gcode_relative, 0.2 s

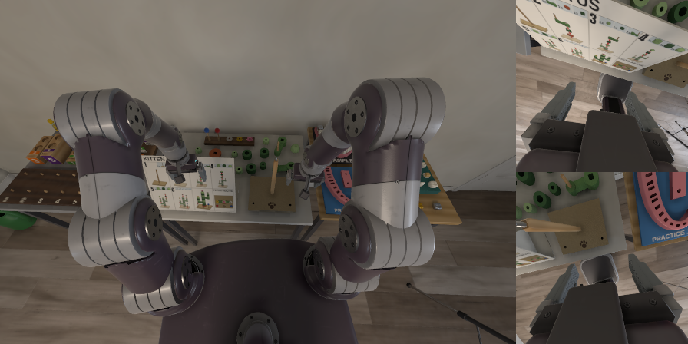R 368 -198 308, 19 -3 -98, -17 -98 -1, 94. L 421 227 301, 0 0 -100, 0 -100 0, 94. Base. Head -4 57. Camera 12 -5 942, 55 -4 -84, -7 -100 0

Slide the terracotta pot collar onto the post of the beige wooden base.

T1 G91 G1 X15.8 Y-43.1 Z-7.1 A-1.2 B-5.2 C-4.3 S94.0
T2 G91 G1 X0.2 Y-0.4 Z0.0
